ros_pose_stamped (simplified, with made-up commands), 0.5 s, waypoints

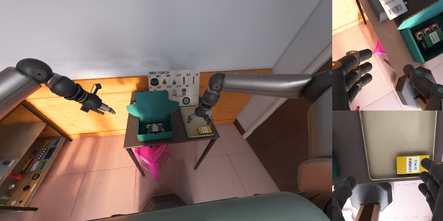R 547 -266 927, 15 0 -99, 0 -100 0, 104, tips 0 -62 145, 23 60 147, 0 60 147, -23 60 146. L 594 264 1036, 29 -29 -91, -51 -85 10, 50, tips 0 35 145, 23 -33 147, 0 -33 147, -23 -33 147. Base. Camera 135 -9 1488, 68 -8 -73, -12 -99 0
right_pose: {position: {x: 0.5470, y: -0.2657, z: 0.9274}, orientation: {x: -0.997, y: 0.001, z: -0.075, w: 0.000}}
right_gripper: {position: 0.1042}
right_thumb: {thumb_x: 0.0000, thumb_y: -0.0620, thumb_z: 0.1451}
right_index: {index_x: 0.0230, index_y: 0.0601, index_z: 0.1469}
right_middle: {middle_x: 0.0000, middle_y: 0.0599, middle_z: 0.1470}
right_ring: {ring_x: -0.0230, ring_y: 0.0600, ring_z: 0.1465}
left_pose: {position: {x: 0.5944, y: 0.2642, z: 1.0361}, orientation: {x: 0.945, y: -0.250, z: 0.182, w: 0.103}}
left_gripper: {position: 0.0504}
left_thumb: {thumb_x: 0.0000, thumb_y: 0.0350, thumb_z: 0.1451}
left_index: {index_x: 0.0230, index_y: -0.0331, index_z: 0.1467}
left_middle: {middle_x: 0.0000, middle_y: -0.0331, middle_z: 0.1467}
left_ring: {ring_x: -0.0230, ring_y: -0.0331, ring_z: 0.1467}
base: {forward: 0.0000, left: 0.0000, turn_left: 0.000}

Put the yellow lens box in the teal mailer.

right_pose: {position: {x: 0.5417, y: -0.3306, z: 0.8683}, orientation: {x: -0.999, y: 0.009, z: -0.033, w: 0.002}}
right_gripper: {position: 0.1040}
right_thumb: {thumb_x: 0.0000, thumb_y: -0.0628, thumb_z: 0.1450}
right_index: {index_x: 0.0230, index_y: 0.0605, index_z: 0.1468}
right_middle: {middle_x: 0.0000, middle_y: 0.0597, middle_z: 0.1470}
right_ring: {ring_x: -0.0230, ring_y: 0.0606, ring_z: 0.1464}
left_pose: {position: {x: 0.5948, y: 0.2640, z: 1.0358}, orientation: {x: 0.945, y: -0.250, z: 0.182, w: 0.103}}
left_gripper: {position: 0.0501}
left_thumb: {thumb_x: 0.0000, thumb_y: 0.0348, thumb_z: 0.1452}
left_index: {index_x: 0.0230, index_y: -0.0329, index_z: 0.1469}
left_middle: {middle_x: 0.0000, middle_y: -0.0329, middle_z: 0.1469}
left_ring: {ring_x: -0.0230, ring_y: -0.0329, ring_z: 0.1469}
